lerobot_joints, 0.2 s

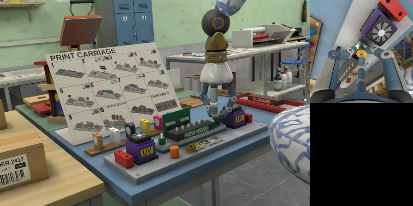R joints 30 30 52 130 -42 37 -130, 396 90 52, 2 0 -100, -100 -6 -2, 22, tips 0 -20 147, 17 10 147, -16 9 147. Torso joints 516. Base. Camera -181 703 304, 80 -55 -24, -59 -81 -8
{"j1.pos": 30.1, "j2.pos": 29.8, "j3.pos": 52.5, "j4.pos": 130.1, "j5.pos": -42.0, "j6.pos": 37.0, "j7.pos": -130.1, "grip.pos": 16, "thumb_x.pos": 0.0, "thumb_y.pos": -19.5, "thumb_z.pos": 147.2, "index_x.pos": 16.8, "index_y.pos": 9.6, "index_z.pos": 147.0, "middle_x.pos": -16.3, "middle_y.pos": 9.4, "middle_z.pos": 147.2, "t1.pos": 516.4, "forward.pos": 0.0, "left.pos": 0.0, "turn_left.pos": 0.0}

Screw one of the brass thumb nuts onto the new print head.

{"j1.pos": 27.9, "j2.pos": 28.3, "j3.pos": 49.4, "j4.pos": 130.3, "j5.pos": -39.2, "j6.pos": 35.5, "j7.pos": -119.7, "grip.pos": 4, "thumb_x.pos": 0.0, "thumb_y.pos": -9.4, "thumb_z.pos": 142.7, "index_x.pos": 6.8, "index_y.pos": 4.1, "index_z.pos": 141.0, "middle_x.pos": -6.4, "middle_y.pos": 3.5, "middle_z.pos": 141.1, "t1.pos": 516.3, "forward.pos": -0.1, "left.pos": 0.1, "turn_left.pos": 0.0}
